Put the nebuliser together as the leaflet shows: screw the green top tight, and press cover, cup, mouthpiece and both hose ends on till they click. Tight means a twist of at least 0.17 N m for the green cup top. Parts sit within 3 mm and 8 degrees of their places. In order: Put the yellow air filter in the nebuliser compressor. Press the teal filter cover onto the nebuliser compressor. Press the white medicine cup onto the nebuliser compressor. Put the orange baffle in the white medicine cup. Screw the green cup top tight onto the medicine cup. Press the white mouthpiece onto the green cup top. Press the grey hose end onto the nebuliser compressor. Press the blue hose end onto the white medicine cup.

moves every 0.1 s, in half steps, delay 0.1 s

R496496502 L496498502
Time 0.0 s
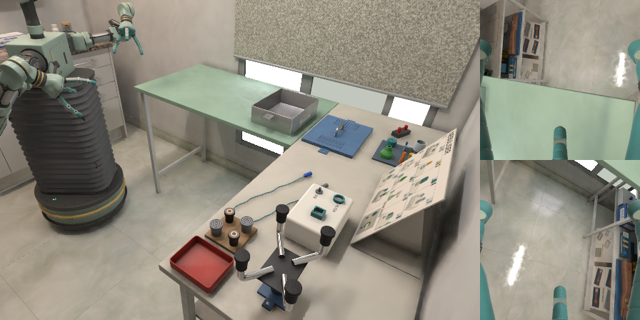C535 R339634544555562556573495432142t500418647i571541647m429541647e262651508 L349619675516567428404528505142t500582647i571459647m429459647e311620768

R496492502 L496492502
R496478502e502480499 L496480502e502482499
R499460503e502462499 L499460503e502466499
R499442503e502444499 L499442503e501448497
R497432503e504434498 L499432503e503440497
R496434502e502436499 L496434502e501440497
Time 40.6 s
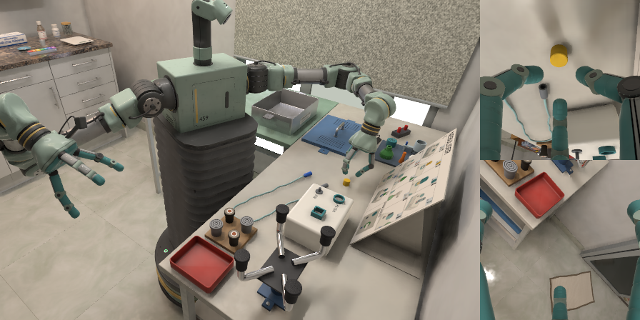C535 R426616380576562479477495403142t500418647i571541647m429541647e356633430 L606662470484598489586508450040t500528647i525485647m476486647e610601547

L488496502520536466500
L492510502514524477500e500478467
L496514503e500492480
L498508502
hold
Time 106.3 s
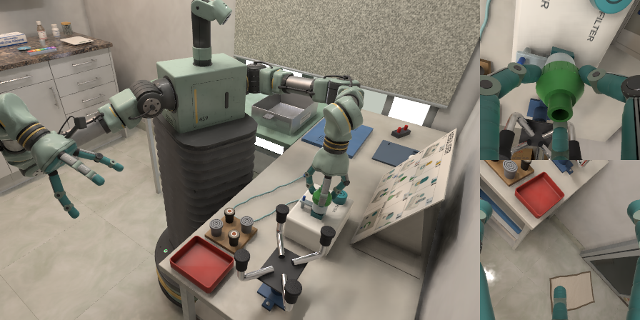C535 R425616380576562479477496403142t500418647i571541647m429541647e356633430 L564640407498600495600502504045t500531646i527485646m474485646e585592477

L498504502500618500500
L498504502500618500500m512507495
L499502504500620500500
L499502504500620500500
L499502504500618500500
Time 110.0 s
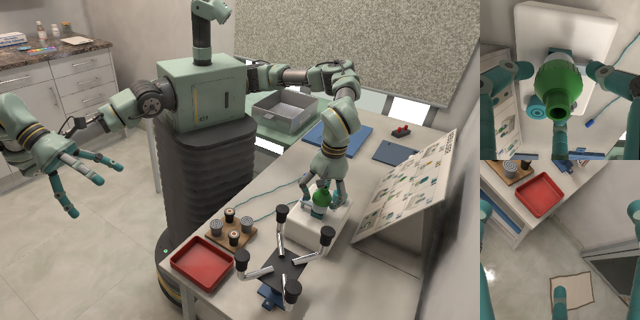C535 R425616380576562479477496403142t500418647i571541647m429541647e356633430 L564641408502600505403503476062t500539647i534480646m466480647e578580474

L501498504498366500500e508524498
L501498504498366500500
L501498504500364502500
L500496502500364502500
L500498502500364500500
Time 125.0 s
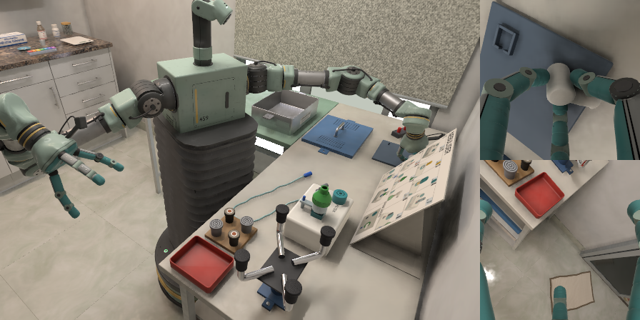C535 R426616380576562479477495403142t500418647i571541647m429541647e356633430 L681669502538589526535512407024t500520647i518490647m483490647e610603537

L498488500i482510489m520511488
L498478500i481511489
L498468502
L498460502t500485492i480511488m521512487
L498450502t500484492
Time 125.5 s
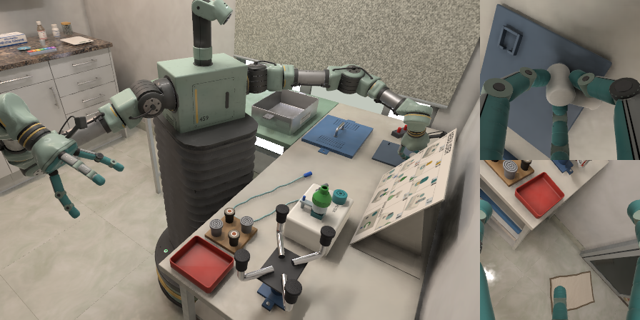C535 R426616380576562479477495403142t500418647i571541647m429541647e356633430 L681665502538589526535512407023t500520646i518490646m483490647e610601538

L498444502i479512488
L498456502i479512487m522513487
L498474502t500483492i478512487m522513486
L498490502i478512486
Lt500482491i477513486m523514485
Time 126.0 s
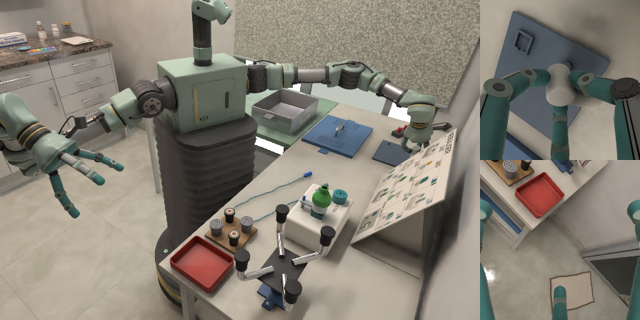C535 R426616380576562479477495403142t500418647i571541647m429541647e356633430 L681658502538589526535512407023t500519646i518490646m483491646e610597538

Lm524514485
Li476513485
L474486505498500502500t500481490m525514483
L431470511495500505500i475514484m525515483
L390452519492500510500t500480490m526515483
L364442522490500512500
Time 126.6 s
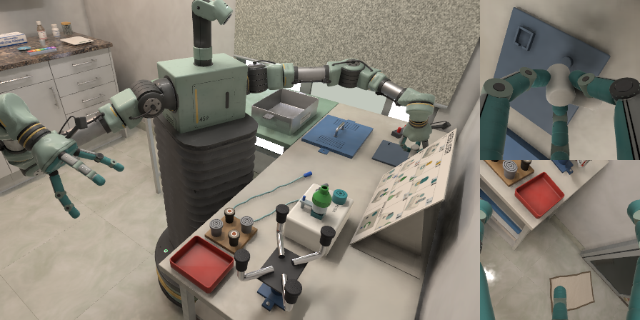C535 R426616380576562479477496403142t500418647i571541647m429541647e356633430 L675655502537590525535511407023t500519646i517490646m484491646e610595546

L356436514491498514500
L354434494491498514500
L363430467492498514500
L374428441492498514500
L386426418492498514500
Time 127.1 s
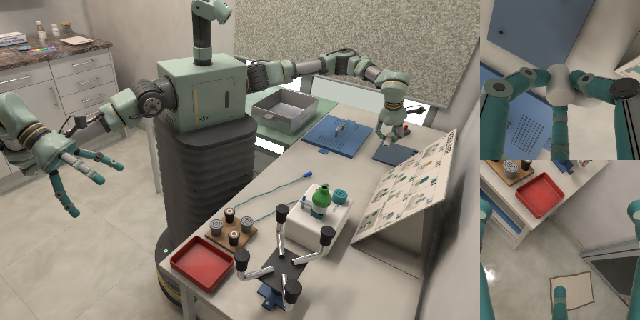C535 R426616380576562479477495403142t500418647i571541647m429541647e356633430 L646642501529594518535507406023t500519646i517490646m484491646e607590557

L394426405491498516500
L397430398491498514500
L398436395491498514500
L397444392491498514500
L397456390491498514500
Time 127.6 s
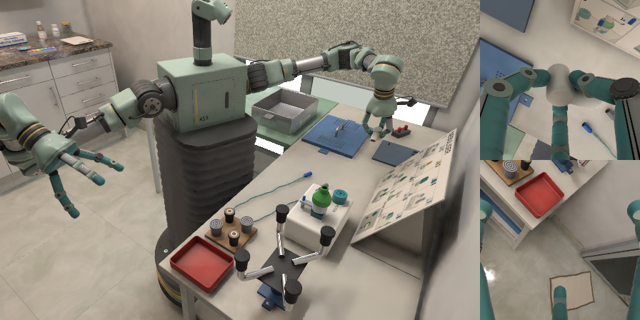C535 R426616380576562479477495403142t500418647i571541647m429541647e356633430 L624628481520597513535505407023t500519646i517490646m484491646e607580541

L396468386491498514500
L396476384491498514500
L396482384491498514500
L396484384489498514500
L396484384489498514500
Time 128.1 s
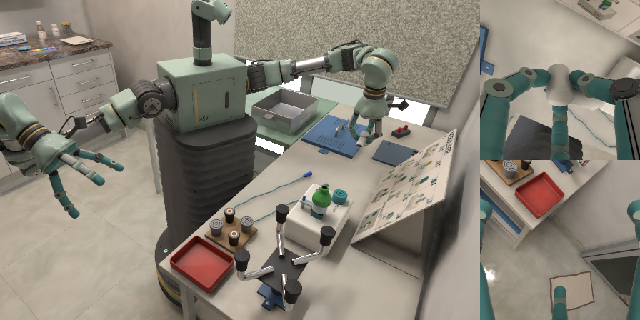C535 R425616380576562479477496403142t500418647i571541647m429541647e356633430 L602622456511599507536503407023t500519646i517490646m484491646e604577519

L398484383489498514500
L398484383489500514500
L398484383489500514500
L398488383489498514500
L401492381489498514500
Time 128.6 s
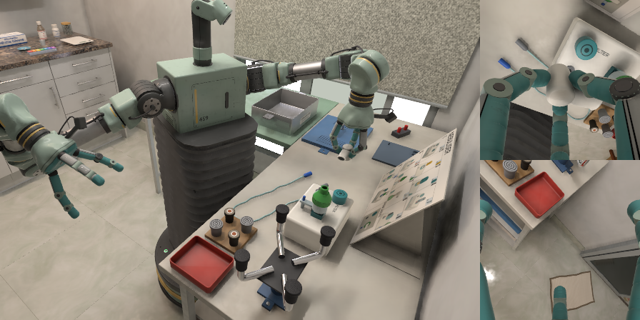C535 R425616380576562479477496403142t500418647i571541647m429541647e356633430 L580620431500600500537499407023t500519646i517490646m484491646e595577496

L414502382491498514500i474514483
L432514391490500512500
L453524415
L476526452495500505500
L492520481
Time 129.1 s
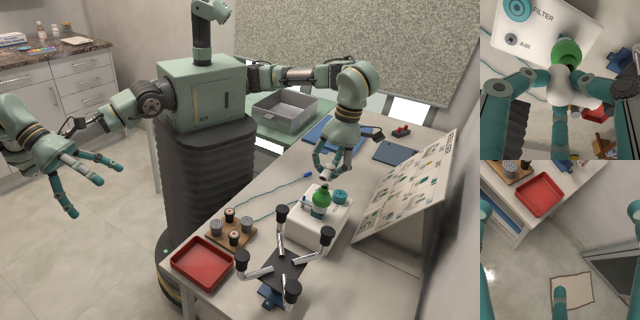C535 R425616380576562479477496403142t500418647i571541647m429541647e356633430 L564622408492600494538498407023t500519646i517490646m484491646e583581478

L500510498
hold
hold
hold
hold
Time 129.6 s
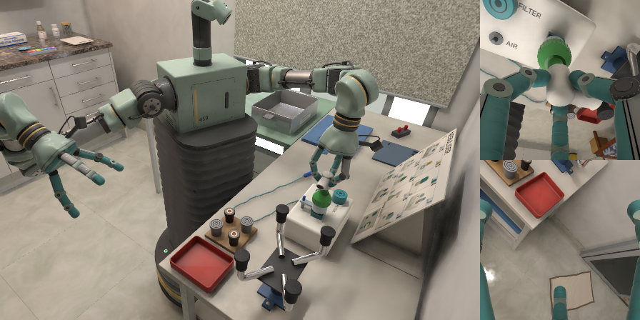C535 R425616380576562479477495403142t500418647i571541647m429541647e356633430 L563624406491599493538497408023t500519646i517490646m484491646e583582478

hold
L501498506
L502498508
hold
hold
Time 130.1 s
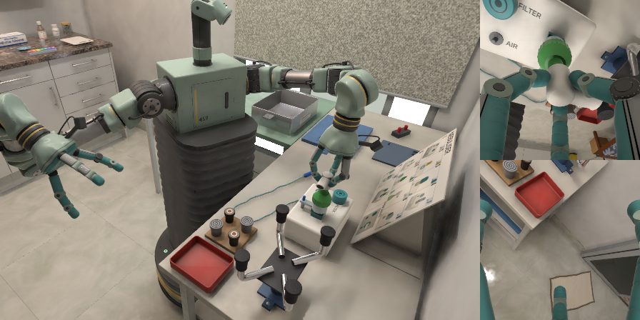C535 R425616380576562479477496403142t500418647i571541647m429541647e356633430 L564624407491599493538497408023t500519646i517490646m484491646e584582478

L501498504
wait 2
L503500506498498502500
L503502507
L503506506
L501510506
L501514504
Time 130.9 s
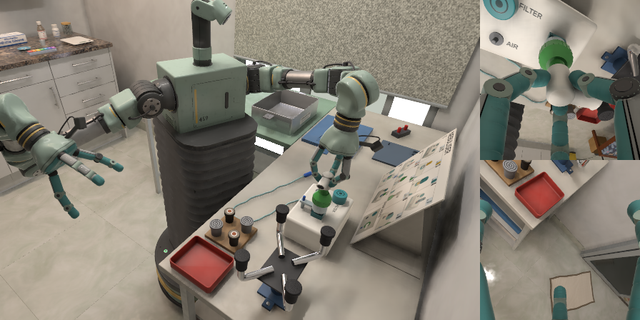C535 R425616380576562479477496403142t500418647i571541647m429541647e356633430 L564626407490599493539497408023t500519646i517490646m484491646e585584479

L501516504
L501518504
L501522504
L501528504
L502526502
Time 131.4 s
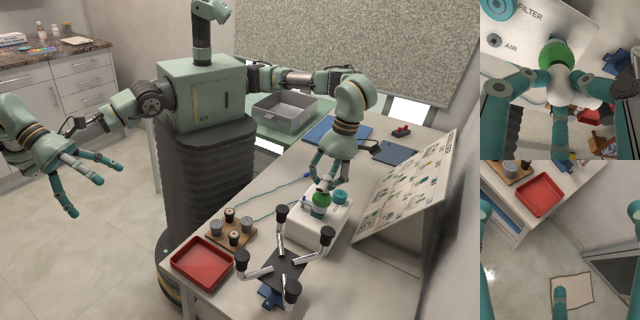C535 R425616380576562479477496403142t500418647i571541647m429541647e356633430 L564628407490599492539497408023t500519646i517490646m483491646e586586479

L502524502
hold
hold
hold
L501506504
L501498504
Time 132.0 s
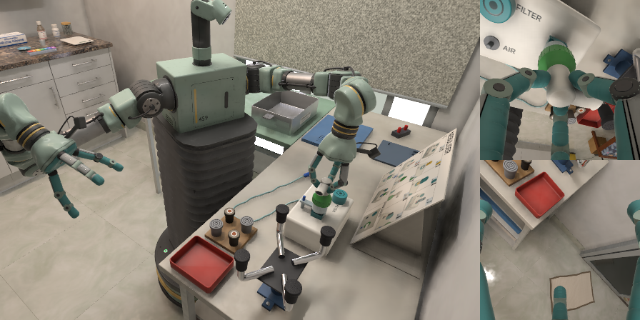C535 R425616380576562479477495403142t500418647i571541647m429541647e356633430 L564630407490599492539496408023t500519646i517490646m483491646e586587479

L500496502
hold
hold
L501498504
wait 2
Lt500490495i487507493m514508493
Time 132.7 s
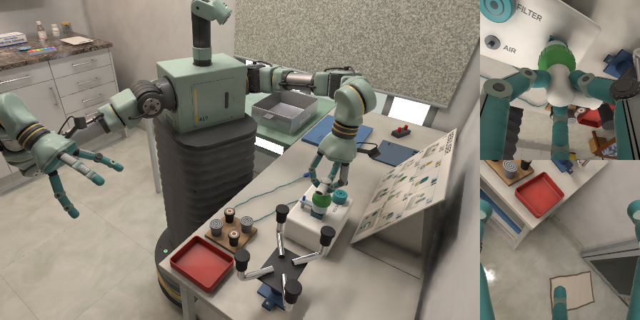C535 R425616380576562479477496403142t500418647i571541647m429541647e356633430 L564630407490599493539497408025t500520646i518489646m482490647e586587479

Lt500499500i499500500m501500500
Lt500501500i501499500m499499500
Lt500503500i502499500m498499500
L501498504t500504500i503499500m498499500
Lt500505500i504498500m496498500
Lt500503500m496497500
Li502499500m497498500
hold
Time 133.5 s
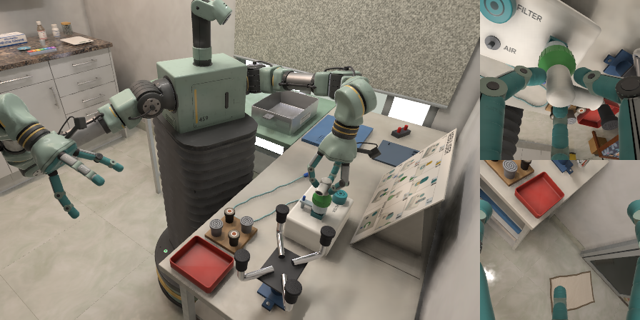C535 R425616380576562479477496403142t500418647i571541647m429541647e356633430 L564630407490599493539497408036t500526646i522487646m478487647e586586479

Lt500501500
hold
L500496502
L500482502
L501458504
L499436506498500500500
L496420511493500497500
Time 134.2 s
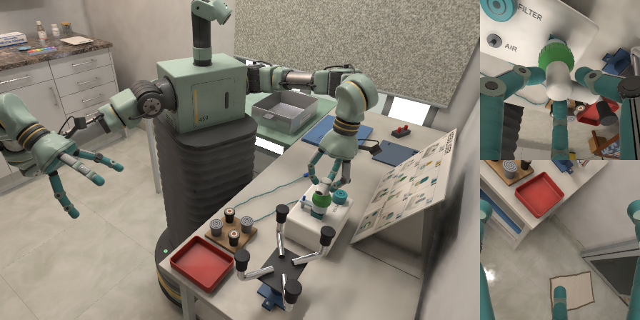C535 R425616380576562479477496403142t500418647i571541647m429541647e356633430 L564625407490599493539497408037t500527646i523487646m477487647e585583479

L494430522484500491500
L489452537470498481500e538496548
L485476550456496474500
L481486559450496471500
L479490561447496470500
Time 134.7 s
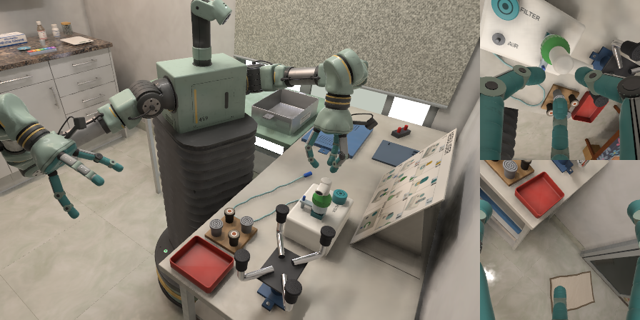C535 R425616380576562479477496403142t500418647i571541647m429541647e356633430 L562615413504596471538472412037t500527646i523487646m477487647e592581489

L477492561447498470500
L479494551454498474500
L486496533
L493496518486500492500
hold
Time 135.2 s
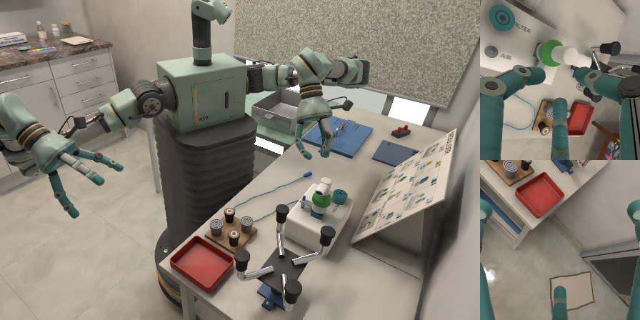C535 R425616380576562479477496403142t500418647i571541647m429541647e356633430 L559614421519582446532443425037t500527646i523487646m477487647e599584499

hold
hold
hold
B495498508
B485493522
B475488539
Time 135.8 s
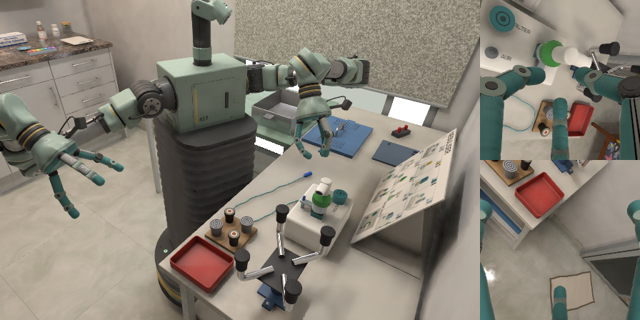C535 R428616379576562482480496402142t500418647i571541647m429541647e356633429 L560615425520582447535443426037t500527646i523487646m477487647e597584504

B466483553
B460480562
B456478567
L500500498 B457478567
B460480563
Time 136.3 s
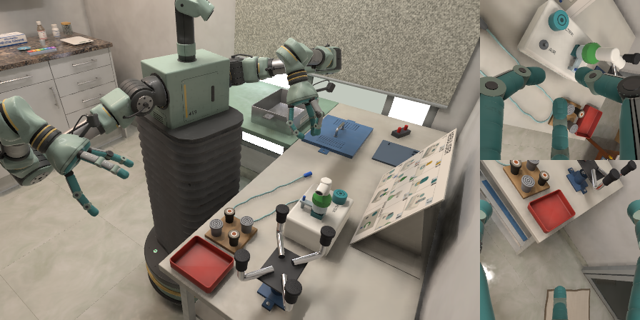C535 R437616386579562499502495400142t500418647i571541647m429541647e358633416 L556614460532582452550442435037t500527646i523487646m477487647e575584544

B467484553
B475488539
B486493522
hold
hold
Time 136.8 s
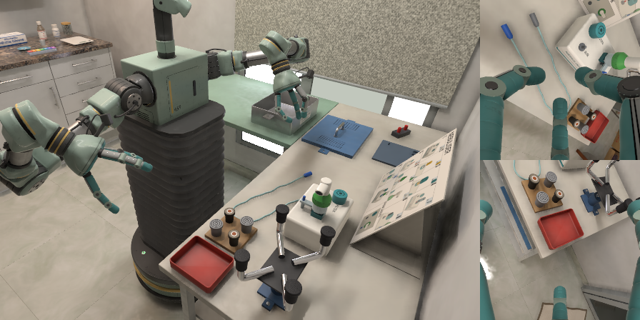C535 R443616389578562509515495401142t500418647i571541647m429541647e361633409 L552614477538582456558442442037t500527646i523487646m477487647e560584563

hold
hold
hold
hold
hold
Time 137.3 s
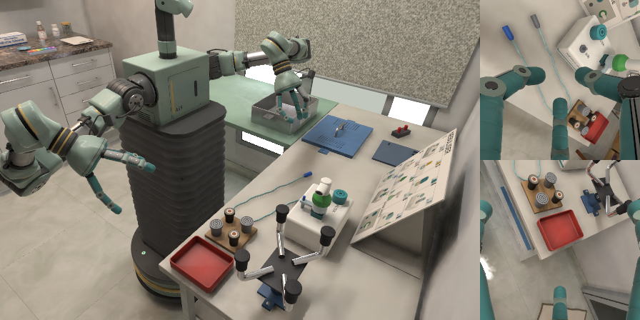C535 R443616389578562509514496401142t500418647i571541647m429541647e361633410 L552614476538582456558442442037t500527646i523487646m477487647e561584563

hold
hold
hold
hold
hold
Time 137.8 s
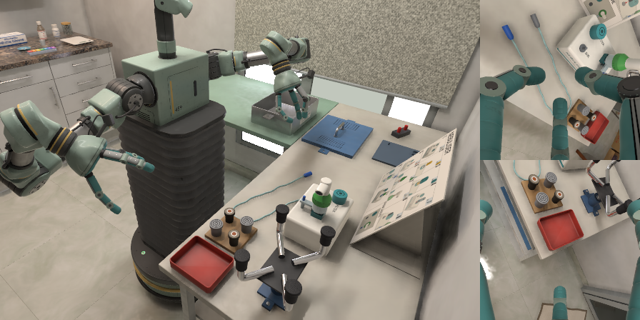C535 R444616388578562509514496401142t500418647i571541647m429541647e361633410 L553614476538582457558443442037t500527646i523487646m477487647e561584563

hold
E493500
E472499
E441497
E407495
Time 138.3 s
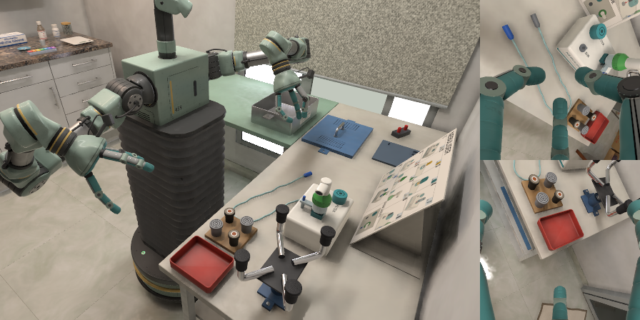C535 R443616388578562509514496401142t500418647i571541647m429541647e361633410 L552614476538582457558443442037t500527646i523487646m477487647e561584563

E382494
E369494
E373494
E392495
E425496
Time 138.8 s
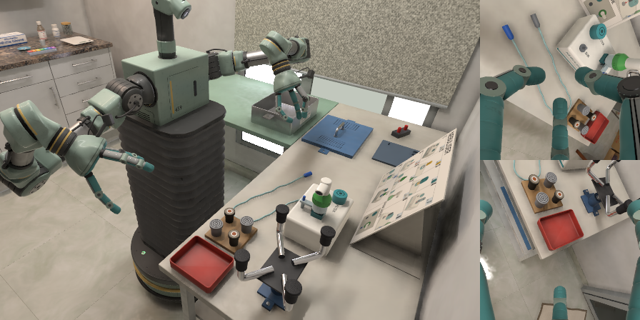C535 R443616388578562509514496401142t500418647i571541647m429541647e361633410 L552614476538582457558443442037t500527646i523487646m477487647e561584563

hold
hold
hold
hold
hold
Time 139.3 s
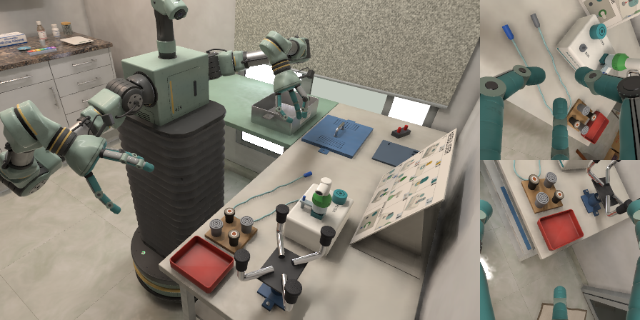C535 R443616388578562509514496401142t500418647i571541647m429541647e361633410 L552614476538582457558443442037t500527646i523487646m477487647e561584563

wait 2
R532504523507502496500t500508500i493496500m507496500 L532498536500488500500
R567512543513504494500t500512500i490494500m510494500 L568498569500478500500
R597518560519506492500t500511500i490495500m510494500 L592498598500470500500
R605518566521506491500t500508499i491495499m509495499 L597498610500468500500
R605518566522504492500t500506500i491495500m509495500e551524480 L592498616500466500500
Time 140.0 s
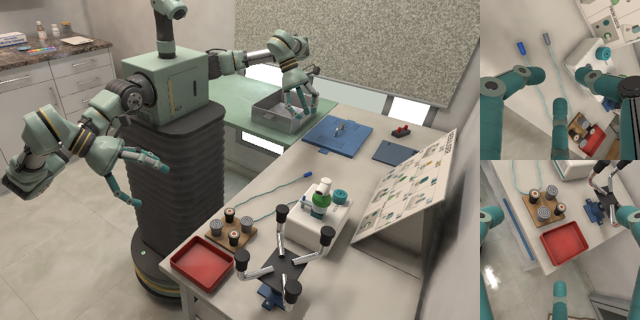C535 R457619396580558512511504401120t500432647i559534647m442534647e365636408 L565614489543582462565443451037t500527646i523487646m477487647e561585576

R604520565521500491500t500505500i491494500m510495500 L583498618500464500500
R604520562518498493500t500506500i490494500m510494500 L576498622500464500500
R605520563516496494500t500507500i490494500m510494500 L571498626500466500500
R605520563515494496500t500508500i490494500m510494500e583520475 L566498630500466500500
R606520565512492495500t500508500i490494500m510494500e599528478 L560498635500466500500
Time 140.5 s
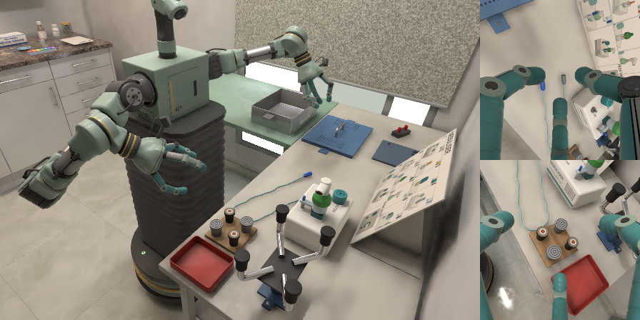C535 R479624409582553520513517402090t500442647i544525647m456525647e378639403 L582614514551582474576443468037t500527646i523487646m477487647e558587597

R606518565507490496500t500508500i490494500m510494500e610532481 L554498637500466500500
R605518563506488498500t500509500i490494500m510494500 L547498638502466499500
R605518563502488499500t500508500i489494500m511494500 L539498640502464499500
R605520563500486500500t500511500i489494500m511494500 L531498633502466499500
R605520563494484499500t500512500i489494500m511494500 L518498597500476500500
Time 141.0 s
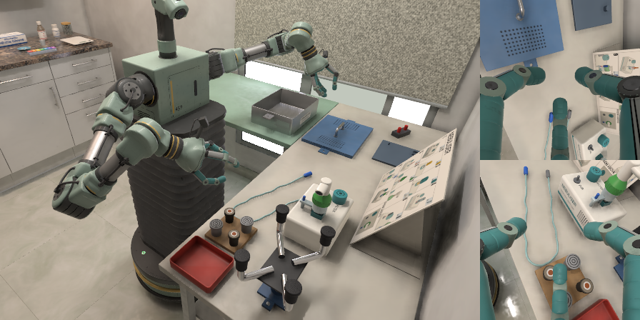C535 R504629423580551530522520405053t500458647i527516647m473516647e401644400 L593614546556582489581442490037t500527646i523487646m477487647e550590616

R604518562492484499500t500512500i495497500m505497500e624514506 L508498553
R604518562487484500500t500512500i495497500m505497500e623508510
R604518562486482502500t500513500e622502515
R604518562483482501500t500502499i495497498m505497498
R604518562479482500500t500504498i491495496m509495496
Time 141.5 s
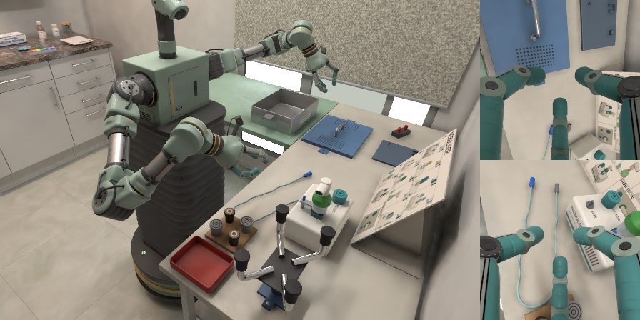C535 R524633435576555535533513407033t500473647i520512647m480512647e427645401 L594614550557582491582443492037t500527646i523487646m477487647e548591620

R602518563474482501500t500502499i498499499m501499499
R602518563470482499500t500507499i497498499m503498499
R604518562467482498500t500508498i495497498m505497498e610474535
R604518562466482497500t500507498i493496497m508496497e608474542
R604518562462482495500t500498502i505503503m494503503e607470547
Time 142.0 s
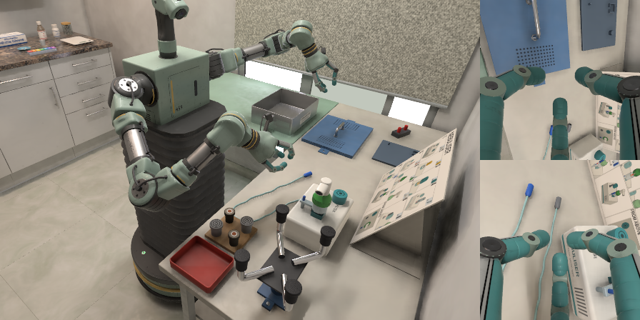C535 R546638448572562533546494411015t500481644i512507643m488507643e450640407 L594614550557582491582443492037t500527646i523487646m477487647e548591620

R602518563459484495500e602466550
R602518563455484493500i508505503m492505503e601460556
R599518563454484492500e595462561
R595524561454486492500m499501500e585462562
R587532555458486493500e573462556
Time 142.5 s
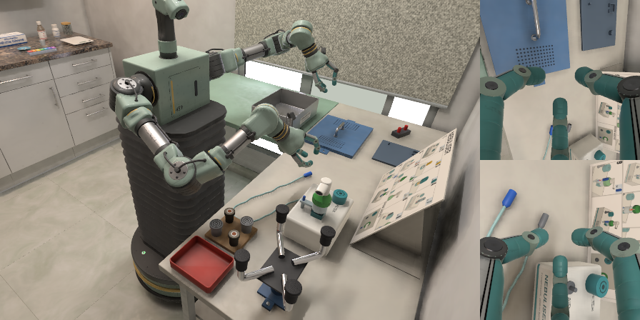C535 R568643461571567521555466424030t500477647i520512647m480512647e470632419 L594614550557582491582443492037t500527646i523487646m477487647e548591620

R566548541466490494500e553480547
R543560527478494495500e530500532
R520568512e508514516
R507570505496498498500
R500568500
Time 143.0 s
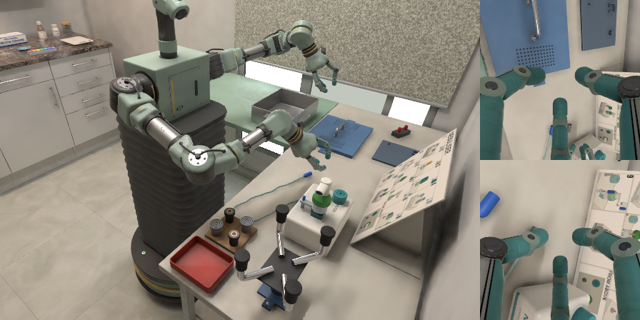C535 R578655467572568514558453433031t500477647i520512647m480512647e476631425 L594614550557582491582443492037t500527646i523487646m477487647e548591620

R497564500
R497554500
R497542500
R496524501
hold
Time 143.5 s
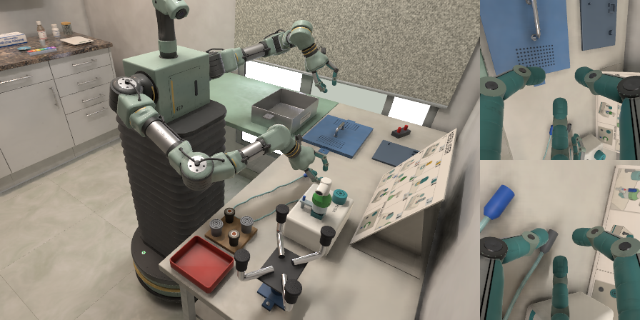C535 R578666467572568514558453434031t500477647i520512647m480512647e474638426 L594614550557582491582443492037t500527646i523487646m477487647e548591620

hold
R496498498
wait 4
R494494499 L495496497
hold
L496496495
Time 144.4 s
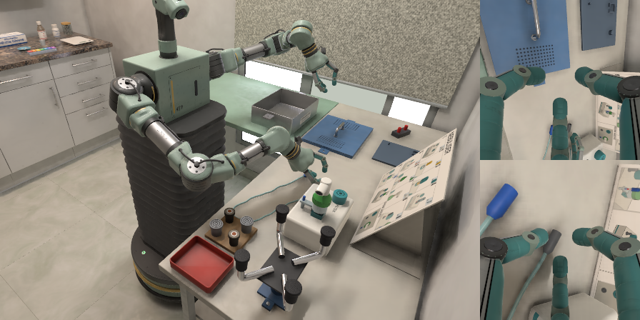C535 R578666467572568514558453434031t500477647i520512647m480512647e474638426 L594614550557582491582443492037t500527646i523487646m477487647e548591620

hold
L496496498
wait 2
R510510487502498496500
R521524475505496493500
R522536474505496493500
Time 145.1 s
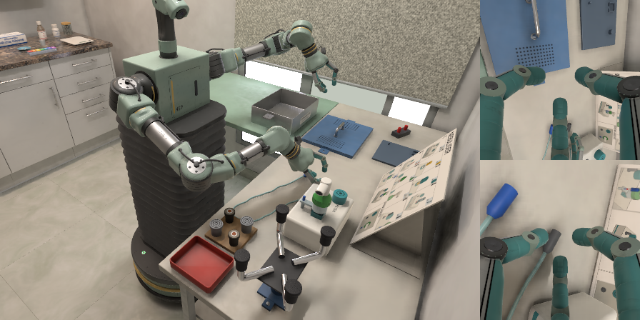C535 R579667466572567515558452434031t500477647i520512647m480512647e474639426 L594614550557582491582443492037t500527646i523487646m477487647e548591620

R516534482
R508528491
R502522496
R499512498
hold
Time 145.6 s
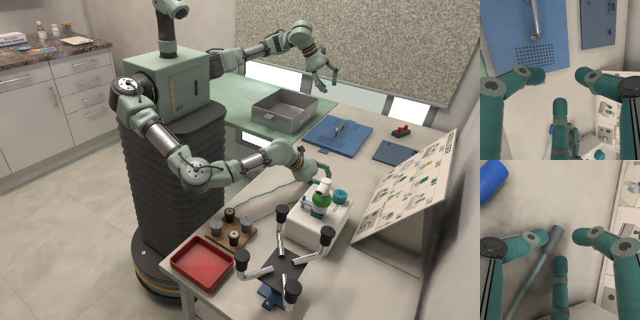C535 R582674463574565517558452434030t500478646i520512647m480512647e473643428 L594614549557582491582443492037t500527646i523487646m477487647e548591620

Rt500499500
Rt500498500
hold
hold
Rt500497501i496498500m511493499
Rt500513501m514492496
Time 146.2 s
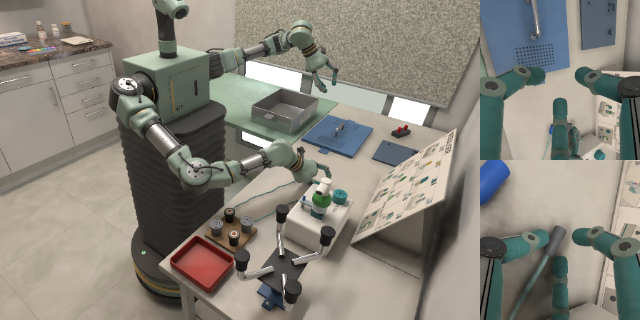C535 R582674463574565517558452434028t500478646i520512647m482511647e473643428 L594614549557582491582443492037t500527646i523487646m477487647e548591620

Rt500516499i497498500m515491495
R497500500m515491492
Rm515488490 L497496500
Rm513486489
Rm509486491
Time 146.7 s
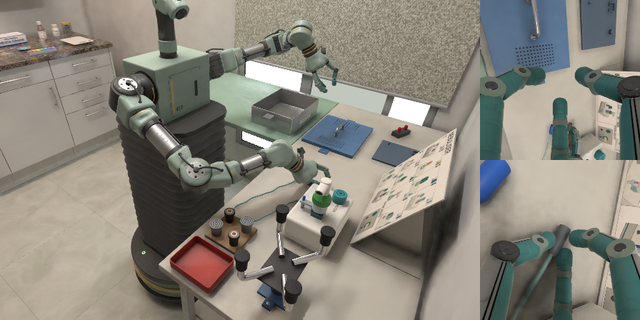C535 R582675462574565517558452434014t500486648i517510647m496510644e473643428 L594614549557582491582443492037t500527646i523487646m477487647e548591620

Rm506486493
Rm504486494
Rt500509496m503486495
hold
hold
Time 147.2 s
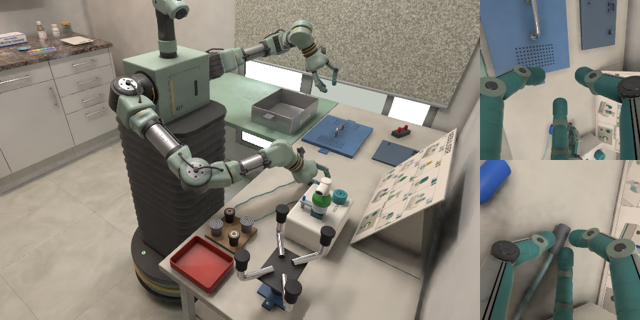C535 R582675463574565517558452434014t500485648i517510647m495510644e473643428 L594614549557582491582443492037t500527646i523487646m477487647e548591620

R497486500
R497472500
R497452500
R497442500e510474494
R496454501
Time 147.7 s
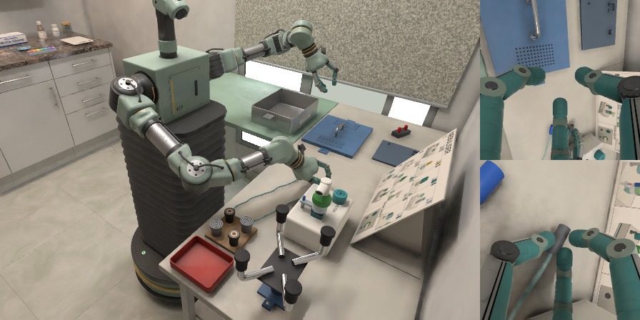C535 R582669463574565517558452434014t500485648i517510647m495509644e474640426 L594614549557582491582443492037t500527646i523487646m477487647e548591620

hold
R496488498
hold
hold
hold
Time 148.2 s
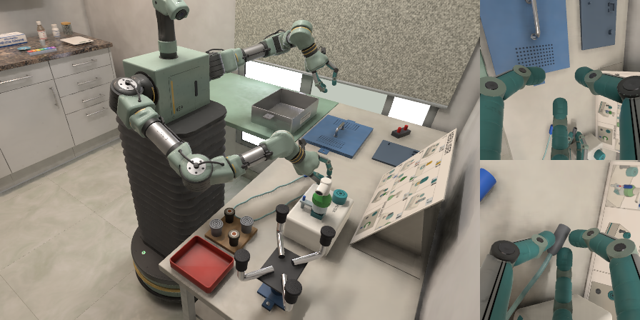C535 R582666463574565517558452434014t500485648i517510647m495509644e474638426 L594614549557582491582443492037t500527646i523487646m477487647e548591620

R491466505
R487434506506504501500
R485392504515514503500
R487370497529526507500
R489360493540536511500e520434496
R488368489547540513500e520442502
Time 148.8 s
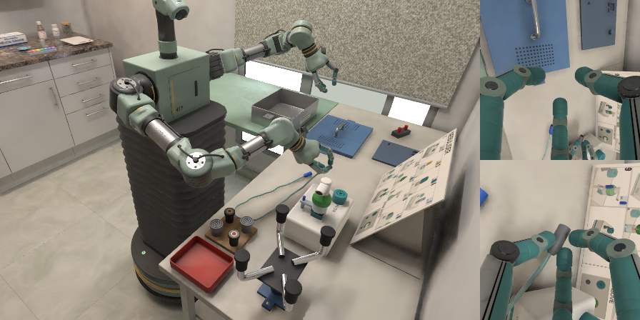C535 R580649463574565517552461424014t500485648i517510647m494509644e476628423 L594614549557582491582443492037t500527646i523487646m477487647e548591620

R488396486550544513500
R489428481551546515500
R488458476551548515500e502480496
R488476476553548513500e498490494
R487484475553548513500
